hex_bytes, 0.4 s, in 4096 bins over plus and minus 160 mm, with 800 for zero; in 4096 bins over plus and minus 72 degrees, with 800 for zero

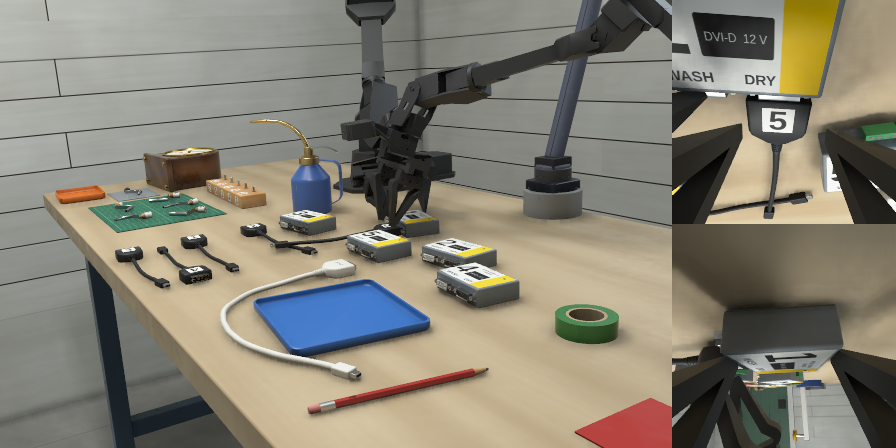R 107 258 1149, 20 60 -78, 97 0 24, 59. L 67 253 1085, -34 93 -11, 26 -2 -96, 53. Camera 291, -1 23 97, 100 6 0

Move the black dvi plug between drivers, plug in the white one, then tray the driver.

80080080080080080040458BB077DA7D179076E33D
